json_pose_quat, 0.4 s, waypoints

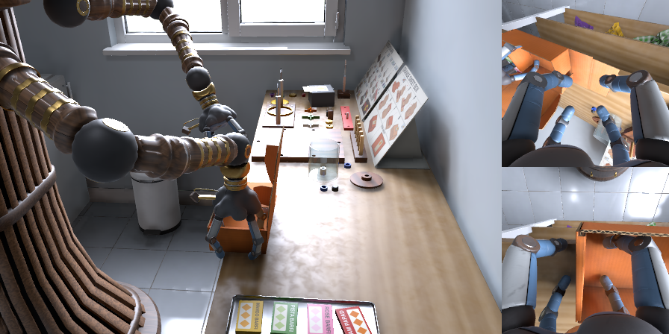R 619 -108 22, 0 -2 -100, 69 72 -2, 98, tips 0 -59 179, 60 -3 179, 0 59 179, -59 0 179. L 559 237 118, 44 -41 -80, -66 46 -60, 77, tips 0 49 178, 47 0 178, 0 -47 178, -47 0 178. Base. Camera 797 -1160 799, -11 88 -45, 99 11 -3
{"right": {"position": [0.619, -0.108, 0.022], "rotation": [0.002, 0.372, 0.928, -0.009], "gripper": 0.098, "thumb": [0.000, -0.059, 0.179], "index": [0.060, -0.003, 0.179], "middle": [0.000, 0.059, 0.179], "ring": [-0.059, 0.000, 0.179]}, "left": {"position": [0.559, 0.237, 0.118], "rotation": [0.110, -0.427, 0.846, -0.299], "gripper": 0.077, "thumb": [0.000, 0.049, 0.178], "index": [0.047, 0.000, 0.178], "middle": [0.000, -0.047, 0.178], "ring": [-0.047, 0.000, 0.178]}, "base": [0.000, 0.000, 0.000]}

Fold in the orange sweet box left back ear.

{"right": {"position": [0.617, -0.110, 0.014], "rotation": [0.007, 0.369, 0.929, -0.024], "gripper": 0.099, "thumb": [0.000, -0.058, 0.179], "index": [0.062, -0.003, 0.180], "middle": [0.001, 0.060, 0.180], "ring": [-0.059, -0.001, 0.179]}, "left": {"position": [0.595, 0.213, 0.169], "rotation": [0.049, -0.504, 0.822, -0.260], "gripper": 0.065, "thumb": [0.000, 0.045, 0.179], "index": [0.044, 0.000, 0.179], "middle": [0.000, -0.044, 0.179], "ring": [-0.044, 0.000, 0.179]}}
